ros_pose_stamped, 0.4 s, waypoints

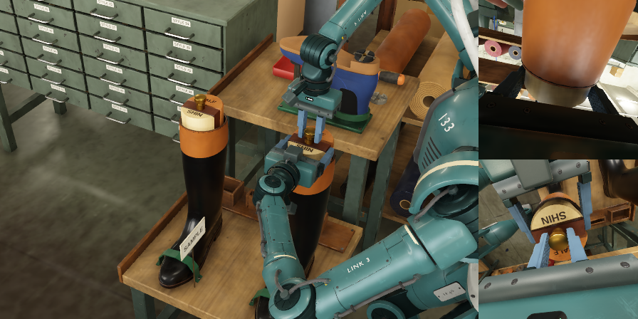R 404 -93 975, 0 1 -100, 99 -13 0, 29. L 404 -91 938, -8 -99 -9, 100 -8 0, 93. Base. Camera 100 1016 1801, 31 -72 -62, -92 -40 1
right_pose: {position: {x: 0.4041, y: -0.0926, z: 0.9745}, orientation: {x: -0.751, y: -0.660, z: -0.005, w: 0.002}}
right_gripper: {position: 0.0291}
left_pose: {position: {x: 0.4042, y: -0.0915, z: 0.9383}, orientation: {x: 0.542, y: 0.501, z: -0.496, w: 0.458}}
left_gripper: {position: 0.0932}
base: {forward: 0.0000, left: 0.0000, turn_left: 0.000}

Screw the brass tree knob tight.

right_pose: {position: {x: 0.4040, y: -0.0926, z: 0.9745}, orientation: {x: -0.761, y: -0.649, z: -0.006, w: 0.001}}
right_gripper: {position: 0.0596}
left_pose: {position: {x: 0.4049, y: -0.0911, z: 0.9383}, orientation: {x: 0.538, y: 0.506, z: -0.492, w: 0.462}}
left_gripper: {position: 0.1100}
base: {forward: -0.0001, left: 0.0001, turn_left: 0.000}
